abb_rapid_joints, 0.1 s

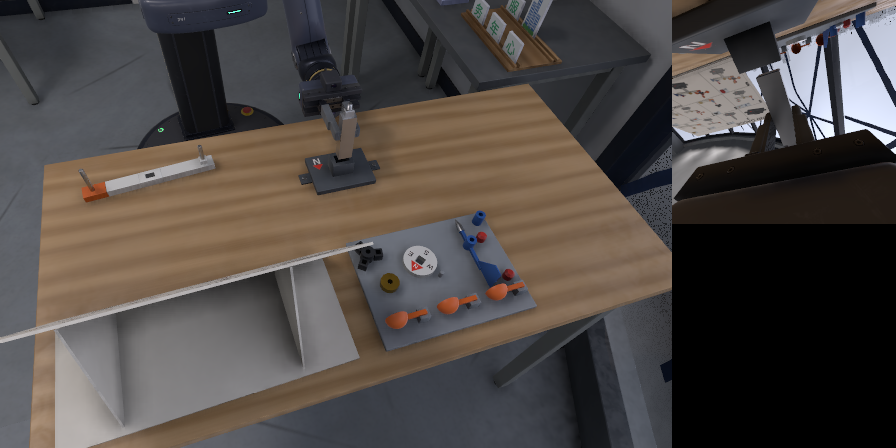R joints -28 72 93 -146 77 -9, 634 166 110, 100 -9 -1, 9 100 0, 25. Torso joints 526. Base. Camera 1158 -113 665, -50 27 -82, 39 92 7
MoveAbsJ [-27.8,71.7,92.8,-146.0,76.7,-8.5], vmax, fine, tool0;
g_MoveTo 25.1;
Set_torso [526.3];
Set_base [0.0,0.0,0.0];

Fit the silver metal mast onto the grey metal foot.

MoveAbsJ [-27.7,72.0,92.6,-146.2,77.4,-8.6], vmax, fine, tool0;
g_MoveTo 0.0;
